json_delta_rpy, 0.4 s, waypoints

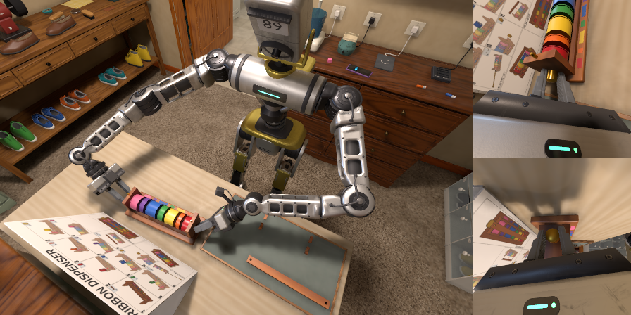R 549 -339 48, 7 72 -69, -98 -9 -20, 27. L 517 -42 50, 56 -66 -50, -71 -7 -70, 21. Base. Camera 688 178 799, -53 -27 -81, -47 88 1

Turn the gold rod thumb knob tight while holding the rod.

{"right": {"position": {"x": -0.2, "y": 1.1, "z": -2.3}, "rotation": {"roll": 0.9, "pitch": -9.2, "yaw": -0.4}, "grip": 0.34}, "left": {"position": {"x": 1.3, "y": -0.7, "z": 0.1}, "rotation": {"roll": -0.9, "pitch": 13.5, "yaw": -0.7}, "grip": 0.29}}
